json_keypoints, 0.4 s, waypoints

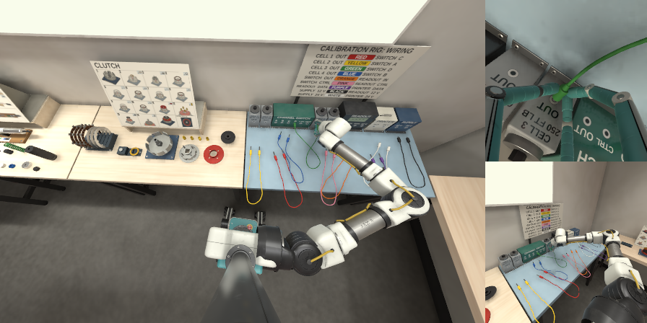R 730 -387 47, 55 -3 -83, -10 99 -10, 5, tips 0 -16 198, 3 4 198, -3 4 199. Base. Camera 107 -3 925, 36 5 -93, 13 -99 -1
{"arm": {"points": [664.2, -383.2, 147.2, 731.5, -399.4, 48.4, 728.9, -374.3, 45.8], "thumb": [0.0, -16.5, 197.7], "index": [3.2, 4.5, 198.1], "middle": [-3.3, 4.1, 198.7]}, "base": [0.0, 0.0, 0.000]}

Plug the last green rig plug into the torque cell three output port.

{"arm": {"points": [681.5, -380.5, 147.6, 752.4, -422.3, 52.0, 744.2, -345.2, 43.9], "thumb": [0.0, 18.1, 183.0], "index": [-37.4, -21.5, 171.0], "middle": [38.6, -22.1, 170.0]}, "base": [0.1, -0.1, 0.000]}
